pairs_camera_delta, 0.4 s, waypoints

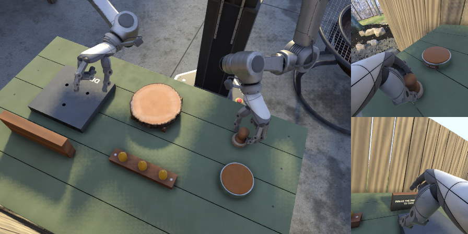R -261 -91 802, -16 96 23, -72 4 -69, 52, tips 11 5 134, 16 99 136, 6 47 80, -11 43 71. L 226 56 854, -27 69 67, -69 -63 36, 41, tips 14 -21 134, 26 -79 136, 7 -79 136, -11 -46 65. Base. Camera 791, 4 -53 -85

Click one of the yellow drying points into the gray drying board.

R: position x=+46 y=+70 z=-14 rotation rx=-0.9 ry=+23.9 rz=-6.0 grip=-18 thumb thumb_x=+2 thumb_y=+11 thumb_z=+0 index index_x=+0 index_y=-16 index_z=+0 middle middle_x=+0 middle_y=+0 middle_z=+0 ring ring_x=+0 ring_y=+0 ring_z=+0 | L: position x=+12 y=-27 z=-25 grip=+11 thumb thumb_x=-1 thumb_y=+5 thumb_z=+0 index index_x=+1 index_y=-6 index_z=-1 middle middle_x=+0 middle_y=-6 middle_z=-1 ring ring_x=+0 ring_y=+3 ring_z=+6 | base forward=+1 left=+0 turn_left=+0.0
